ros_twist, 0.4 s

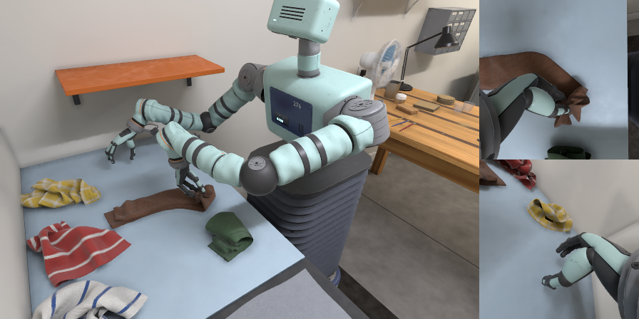R 566 -370 841, 14 0 -99, 99 0 14, 53, tips 12 7 104, 18 72 105, 3 72 105. L 416 -49 841, -50 56 -66, -43 50 75, 3, tips 12 -28 106, 19 -43 106, 4 -44 105. Base. Camera 727 594 1414, -49 -69 -53, -83 56 3

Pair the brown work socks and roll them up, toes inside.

right_twist: {linear: {x: -0.005, y: -0.022, z: 0.001}, angular: {x: 0.00, y: 0.00, z: 0.00}}
right_gripper: {position: 0.053}
right_thumb: {thumb_x: 0.000, thumb_y: 0.000, thumb_z: 0.000}
right_index: {index_x: 0.000, index_y: 0.000, index_z: 0.000}
right_middle: {middle_x: 0.000, middle_y: 0.000, middle_z: 0.000}
left_twist: {linear: {x: 0.019, y: -0.020, z: -0.021}, angular: {x: 0.21, y: 0.17, z: 0.00}}
left_gripper: {position: 0.000}
left_thumb: {thumb_x: 0.000, thumb_y: 0.000, thumb_z: 0.000}
left_index: {index_x: 0.000, index_y: 0.000, index_z: 0.000}
left_middle: {middle_x: 0.000, middle_y: 0.000, middle_z: 0.000}
cmd_vel: {linear: {x: 0.000, y: 0.000}, angular: {z: 0.000}}
